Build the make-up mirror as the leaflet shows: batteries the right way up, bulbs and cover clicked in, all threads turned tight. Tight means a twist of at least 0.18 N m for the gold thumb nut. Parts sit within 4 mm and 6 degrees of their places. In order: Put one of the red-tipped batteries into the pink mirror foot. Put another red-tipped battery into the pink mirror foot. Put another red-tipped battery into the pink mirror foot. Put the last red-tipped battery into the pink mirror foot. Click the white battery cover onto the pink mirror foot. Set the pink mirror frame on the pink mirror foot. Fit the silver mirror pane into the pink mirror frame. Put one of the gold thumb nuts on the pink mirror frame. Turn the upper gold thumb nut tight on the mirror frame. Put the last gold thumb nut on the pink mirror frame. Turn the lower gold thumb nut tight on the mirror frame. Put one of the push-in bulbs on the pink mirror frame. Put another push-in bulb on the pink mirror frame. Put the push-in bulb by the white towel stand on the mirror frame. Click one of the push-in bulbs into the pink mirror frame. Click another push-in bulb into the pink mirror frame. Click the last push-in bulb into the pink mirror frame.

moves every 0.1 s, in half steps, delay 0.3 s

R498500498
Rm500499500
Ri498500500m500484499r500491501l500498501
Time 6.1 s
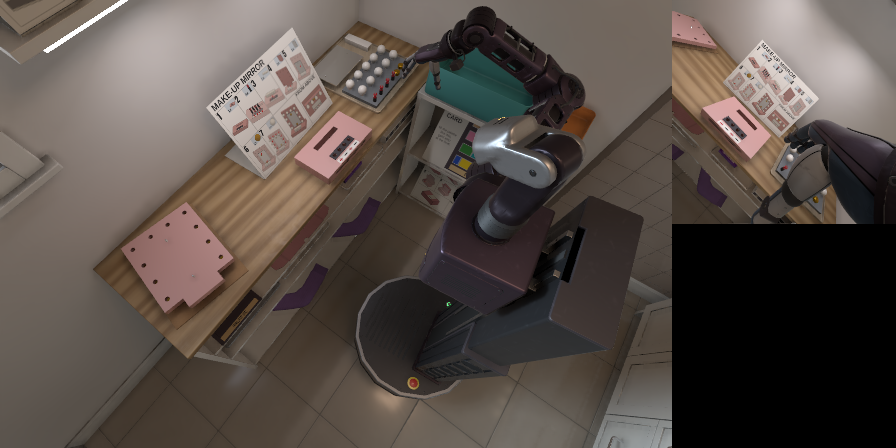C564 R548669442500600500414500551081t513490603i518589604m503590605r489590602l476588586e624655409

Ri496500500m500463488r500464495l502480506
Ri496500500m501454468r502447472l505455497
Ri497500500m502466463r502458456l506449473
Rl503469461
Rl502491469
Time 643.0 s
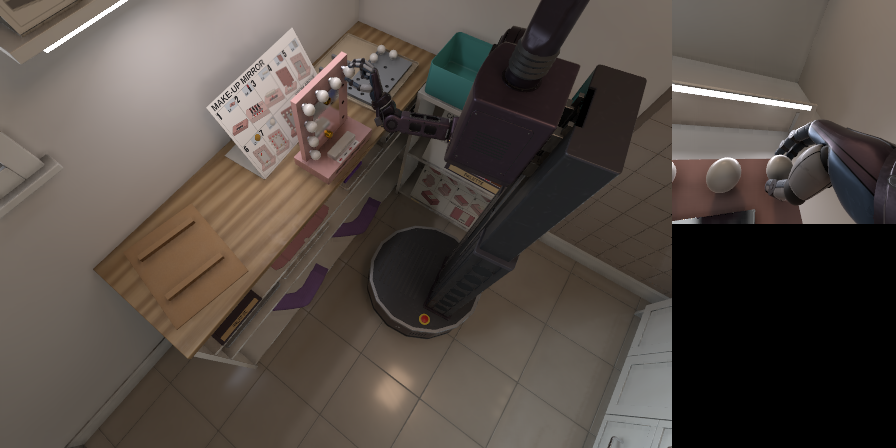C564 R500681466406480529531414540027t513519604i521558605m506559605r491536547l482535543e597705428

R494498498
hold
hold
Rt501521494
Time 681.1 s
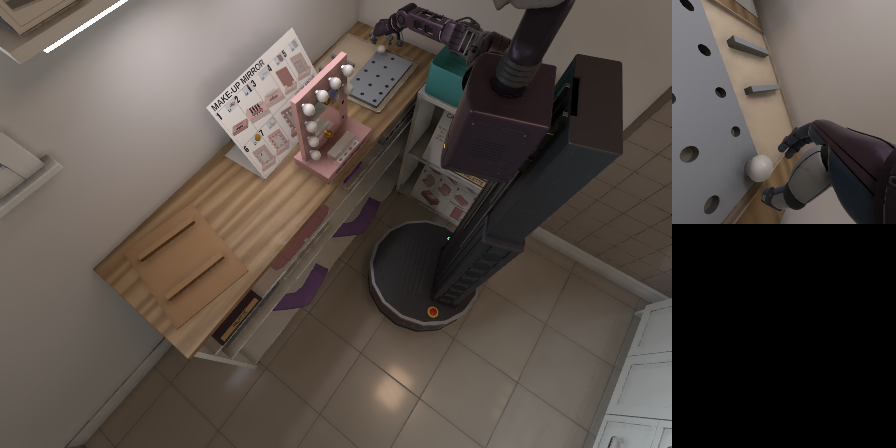C564 R534734567514591539406500534046t512510604i520569605m505569606r492534556l483533550e587677490

hold
R500512496500498498500
R500526498t500505500i500495500m500495500
R498530498
R498524498t500505500i500495500m500495500
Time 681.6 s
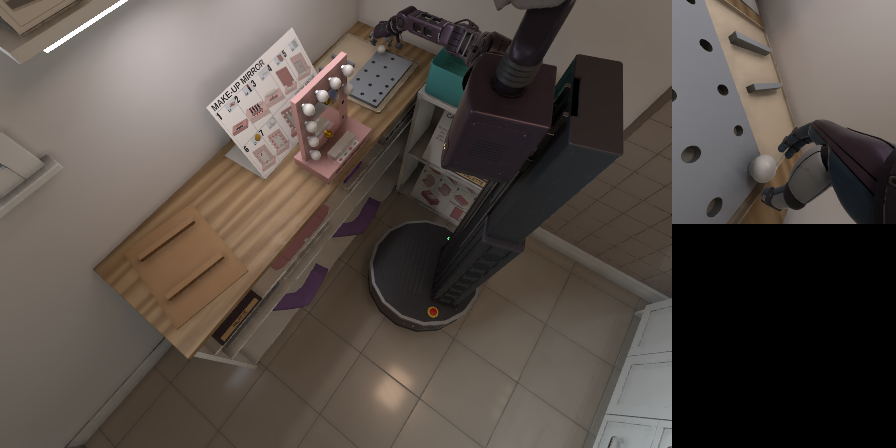C564 R534734567514591540406500534046t512510604i520569605m505569606r492534556l483533550e586677490

R500514496t500504500i500495500m500494500
Rt500504500i500495500m500494500
Rt500504500i500495500m500494500
Rt500504500i500495500m500499500
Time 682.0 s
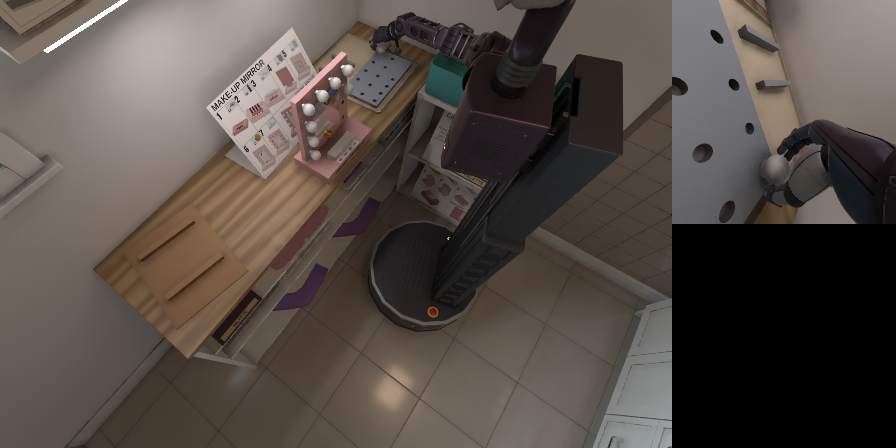C564 R534740567515590540406501533036t513515605i520563605m505563606r492534556l483533550e582679489

Rt500499500i500495500
Rt500505499i500498499m500496498
Rt501511498i499496499m500493498r500500497l500500498
Rt501513497
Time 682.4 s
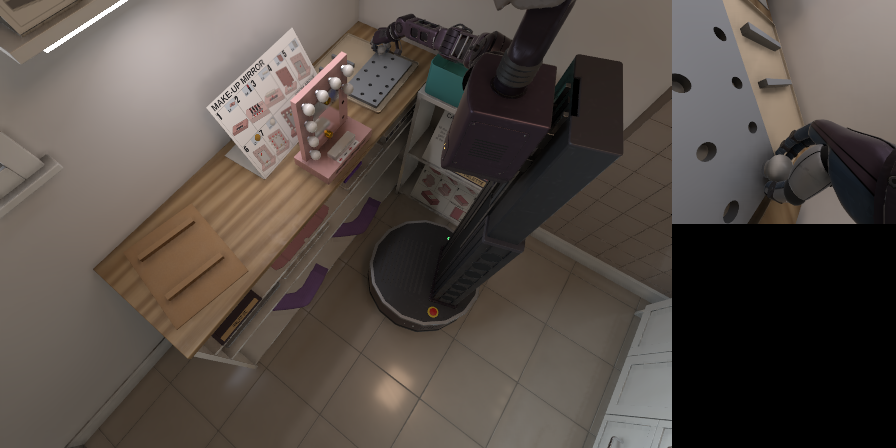C564 R534741567515590540406500533030t513517605i520558606m505559606r492534556l483533550e582679489

Ri499496499
Ri499495499m500493498r499500498l501500498
R500496496r499500498
Rr500500498l501500498
